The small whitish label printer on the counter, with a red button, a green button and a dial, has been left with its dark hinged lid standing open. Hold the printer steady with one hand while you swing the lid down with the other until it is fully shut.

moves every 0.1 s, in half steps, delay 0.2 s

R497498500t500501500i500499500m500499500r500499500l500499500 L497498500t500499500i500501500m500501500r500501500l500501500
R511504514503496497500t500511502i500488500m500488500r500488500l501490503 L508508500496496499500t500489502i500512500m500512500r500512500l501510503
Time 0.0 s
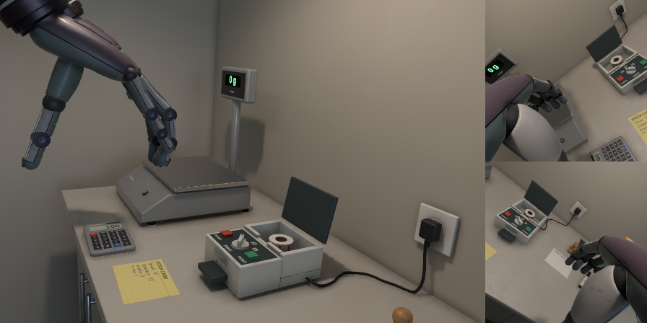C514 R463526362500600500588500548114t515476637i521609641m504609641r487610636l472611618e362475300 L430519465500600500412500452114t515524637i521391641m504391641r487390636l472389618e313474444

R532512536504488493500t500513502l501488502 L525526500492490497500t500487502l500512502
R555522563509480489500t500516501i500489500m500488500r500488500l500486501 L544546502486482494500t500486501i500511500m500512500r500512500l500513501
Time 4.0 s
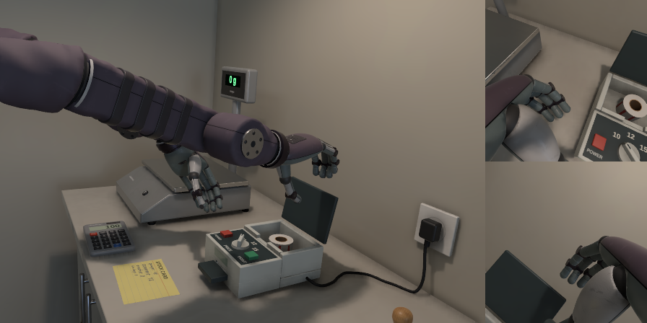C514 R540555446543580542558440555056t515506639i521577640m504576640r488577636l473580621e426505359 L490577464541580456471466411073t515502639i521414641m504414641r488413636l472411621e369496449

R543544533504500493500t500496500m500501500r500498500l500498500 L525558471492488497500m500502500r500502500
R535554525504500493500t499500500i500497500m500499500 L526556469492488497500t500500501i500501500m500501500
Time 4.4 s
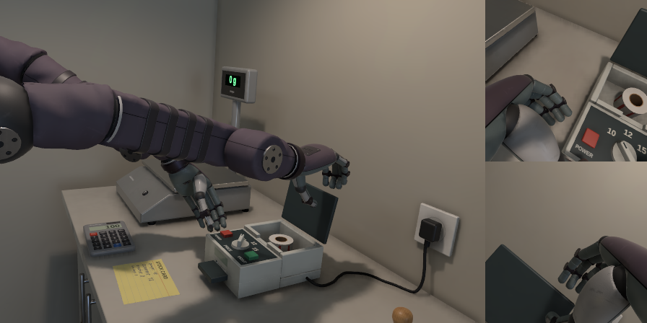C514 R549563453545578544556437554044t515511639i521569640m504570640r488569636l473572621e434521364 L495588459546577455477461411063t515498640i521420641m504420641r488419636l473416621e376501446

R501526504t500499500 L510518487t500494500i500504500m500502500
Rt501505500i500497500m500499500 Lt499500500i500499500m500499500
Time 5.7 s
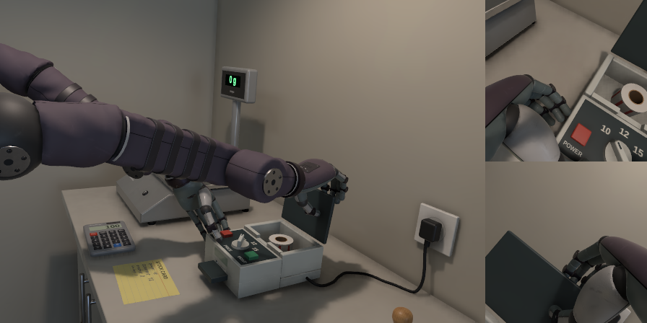C514 R548567453546576545554436554029t515521639i521565641m504565641r487563636l473565621e434521363 L497592457549575455480459411064t516498640i521418640m504420641r488419636l473416621e378504444

R433520459497500503500i500497499m500499499 Lt498496500i500503500m500501500r500505500l500505500
R438538465497500503500t501507499i500494499m500498499 Lt499493500i500504499m500502499
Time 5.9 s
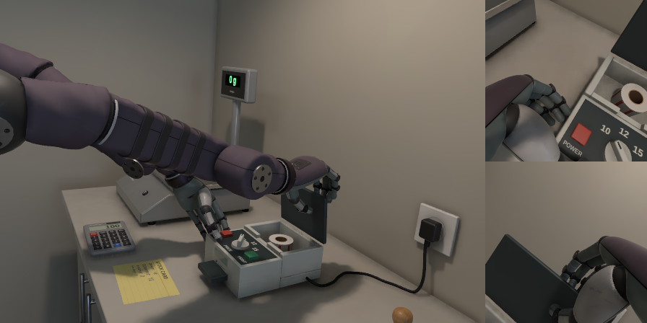C514 R541566449545577545555436554022t515525640i521564641m504559641r487558636l473560621e429510360 L497592457549575455480459411063t516497639i521417641m504420641r488419636l473416621e378504444

R448556472t501512497i500491498m500497499
R461566479497500503500t500499500i500497500m500500501 Lt499494500m500501500
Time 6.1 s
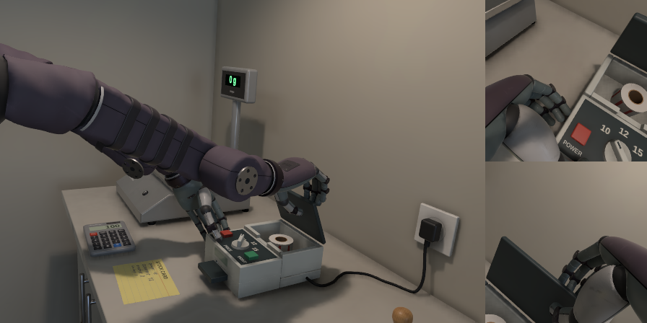C514 R537567447545577545555436554020t515526640i521563640m504558641r488558636l473560621e428507359 L497592457549575455480459411063t516497639i521417641m504420641r488420636l473418621e378504444

R469562485494500506500t500498501i500501501m500500501 Li500505500
R475548485488500511500t500503499i499500500m500499499r500496500l500496500
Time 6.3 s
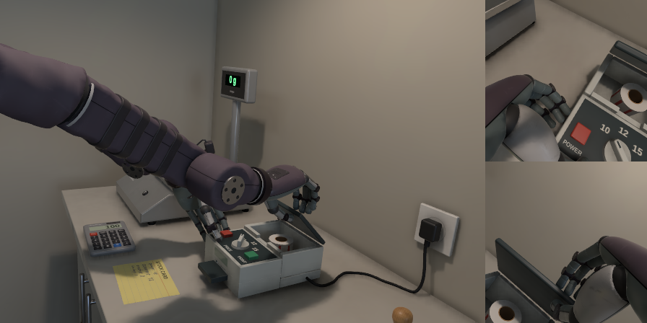C514 R532571444545578544555437555010t516532638i521558639m504556640r488558636l473560621e426505358 L497592457549575454480459411062t516496639i521416640m504422640r488424636l473421621e378504444

R478532488481500518500t499498501i500499501m500501500r500500499l500500499
R480522491474500525500r500501500l500501500
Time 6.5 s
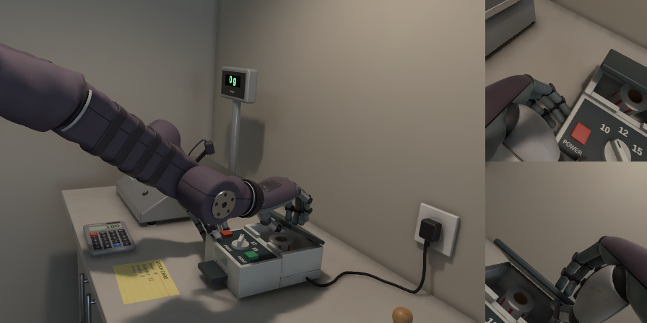C514 R530577442544579543556438555013t515529639i521558640m504557641r488558636l473560621e426505358 L497592457548575454479459411061t517496640i521416640m504422640r488424636l473421621e378504444

R483516494471500531500t499498500m500497499 Lt498497500i500504500
R485512495470500532500i500496499l500501500 Lt498498500i500503500m500499500
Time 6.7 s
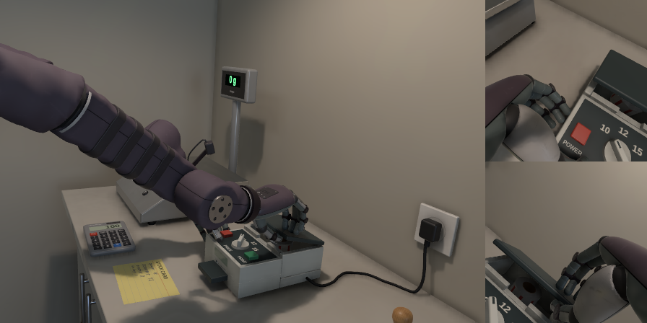C514 R528581441541582540559443558017t515528640i521559641m504559641r487556636l473558621e426504358 L497592457549575454480459411061t517495640i521417640m504422640r488424636l473421621e378504444

R490506496474500525500t500502499i500498499 Lt498499500
Li500502500
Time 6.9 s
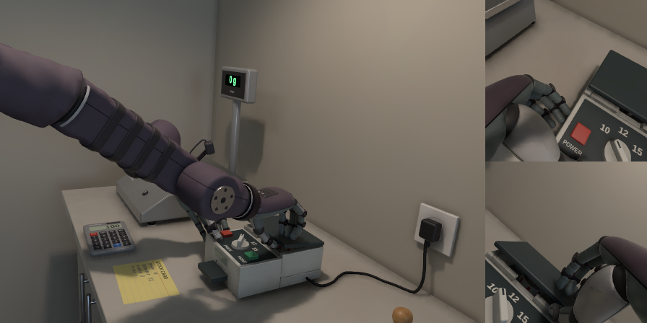C514 R526583440531590531564456563017t515526640i521557641m504557640r487558636l473560621e424504361 L497592457549575454480459411061t517495640i520417640m504422640r488424636l473421621e378504444

Ri500501500 Lt498500500
Ri500499500
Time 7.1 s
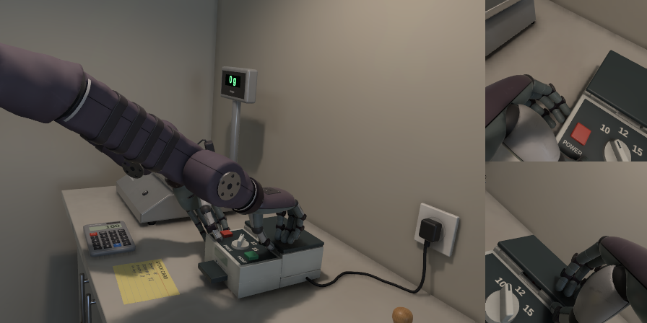C514 R525584440525594525567465566016t515527639i521557641m504557640r487558636l473560621e424504363 L497592457549575454480459411062t517496640i520417640m504421640r488424636l473421621e378504444

L500504494
Rm500500501 Lt498500500
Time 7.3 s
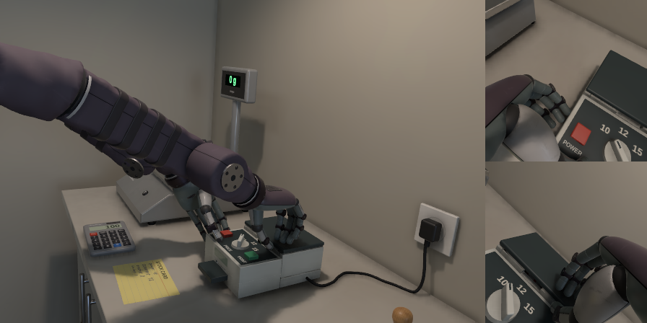C514 R524584440524594523567467566016t515527639i521558641m504557640r487558636l473560620e424504363 L497592457549575454479459411062t517496640i520417640m504421640r488424636l473421621e378504444

R497500497t500493500i500505499m500507500r500507500l500507500 L499500496i501501500m500499500
R493476493t500491500i500509499m500510500r500509500l500509500 L486482505t498502500i501500500m500497500r500497500l500497500
R488448484i499509499m500511500 L469460516t498505500i501497500m500494500r500492500l500492500
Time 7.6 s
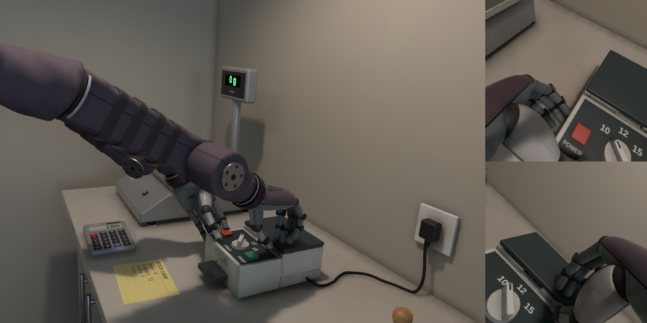C514 R524584440523594523567467566016t515527639i521558641m504557640r487558636l473561621e424504363 L497592457549575454480459411062t517496640i520417640m504421640r488424636l473421621e378504444

R479414470i500504500m500504500 L449430527t499507500i500496500m500492500r500489500l500489500
R471402456i500500501 L431412533i500496500r500491500l500491500
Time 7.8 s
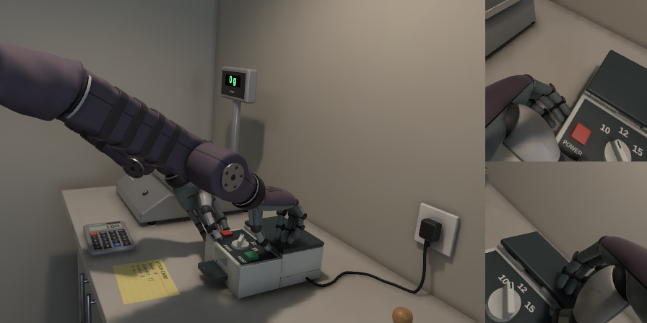C514 R524583439523595523567468567030t515520639i521565640m504565640r487565636l473568621e423503362 L497591457548575454479459411065t515497640i521417640m504419640r488422636l473419621e377502445

R466402439m500498500 L425404528t500503500
R466408427 L422404523
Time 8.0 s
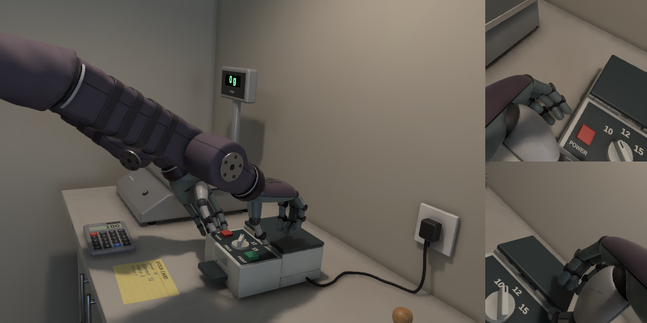C514 R523577438523594523567467566034t515518639i521567640m504568640r487567636l473569621e421500360 L494587459548575455479459411072t515501640i521414640m504415640r488416636l472413621e374500445

R465420423i500499500 L425408514
R469434427 L432418510
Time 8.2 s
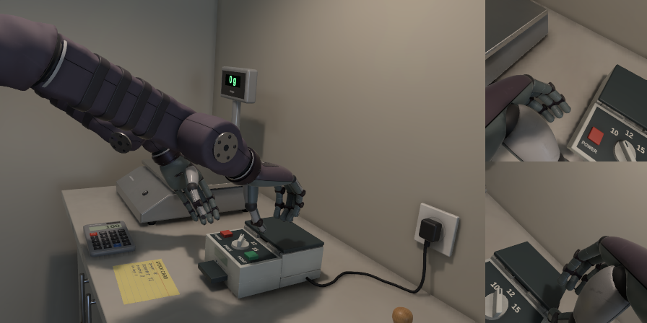C514 R521569433524594523567467566034t515518639i521567641m504567640r487567636l473569621e418495355 L488579462549575455479459411076t515504640i521412640m504412640r488412636l472409621e368494447

R477456450 L452446505
R488478473 L474472502
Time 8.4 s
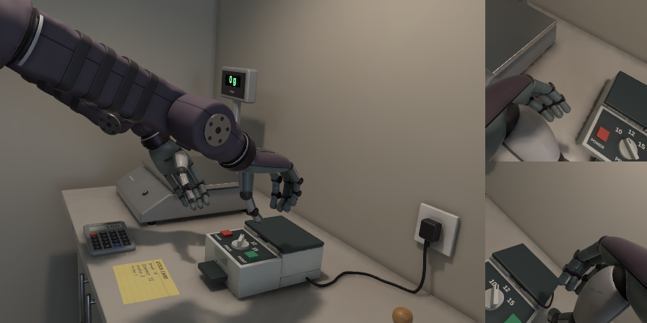C514 R518562427524594523567467566033t515518639i521566641m504566640r487567636l473569621e414490349 L482571463549575455479459411077t515504640i521412640m504412640r488411636l472408621e360489448

hold
hold
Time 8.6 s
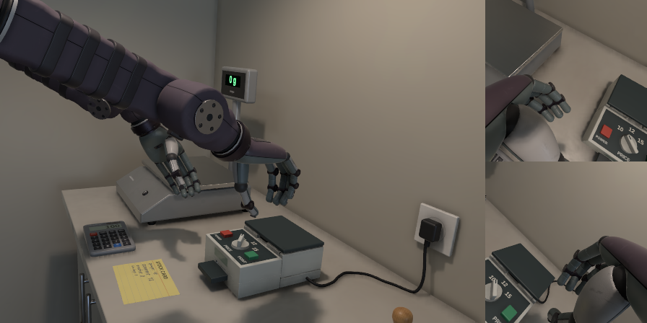C514 R515557421524594523567467566033t515518639i521566641m504566640r487567636l473569621e412487344 L477565464549575455479460411077t515504640i521412640m504412640r488411636l472408621e355486448

hold
hold
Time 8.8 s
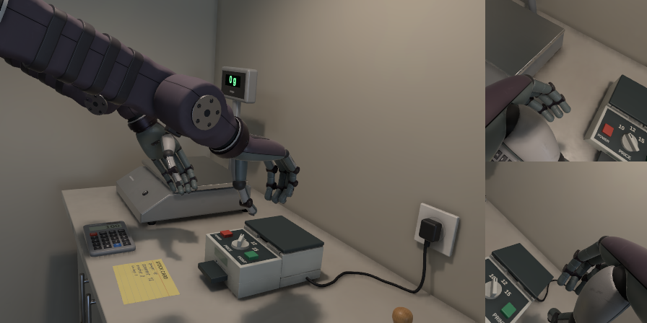C514 R515557420524594523567467567033t515518639i521566641m504566640r487567636l473569621e411486343 L476565464548575455479459411077t515504640i521412640m504412640r488411636l472408621e354486448

hold
hold
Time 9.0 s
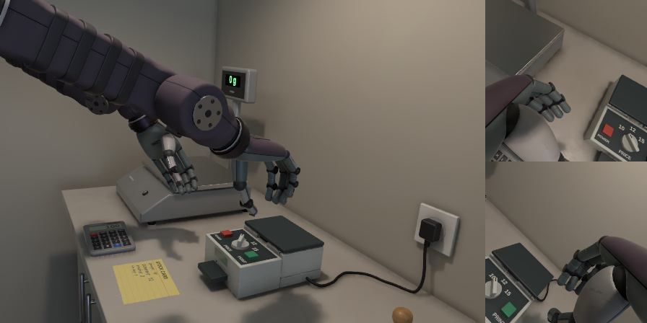C514 R515557420523594523567467567033t515518639i521566641m504566640r487567636l473569621e411486343 L476565464548575455479459411077t515504640i521412640m504412640r488411636l472408621e354486448

hold
hold
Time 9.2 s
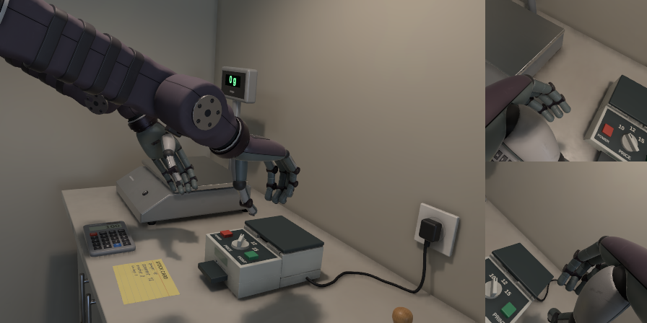C514 R515557420523594523567467567033t515518639i521566641m504566640r487567636l473569621e411486343 L476565464548575455479459411077t515504640i521412640m504412640r488411636l472408621e354486448

hold
hold
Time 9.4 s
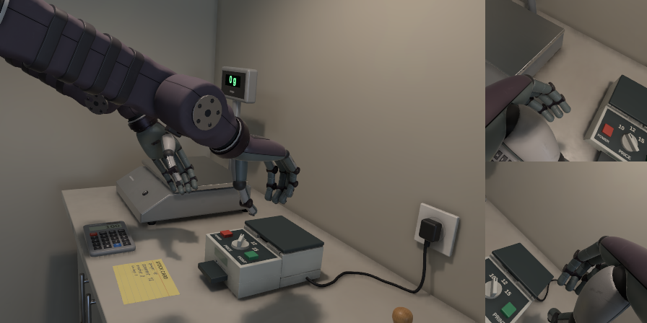C514 R515557420523595523567467567033t515518639i521566641m504566640r487567636l473569621e411486343 L476565464548575454479459411077t515504640i521412640m504412640r488411636l472408621e354486448

hold
hold
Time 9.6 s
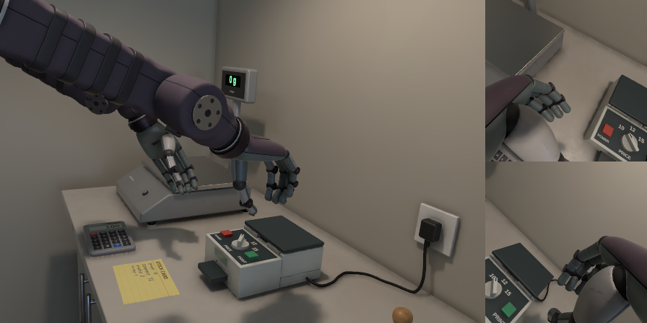C514 R515557420523595523567467567033t515518639i521566641m504566640r487567636l473569621e411486343 L476565464548575454479459411077t515504640i521412640m504412640r488411636l472408621e354486448

done
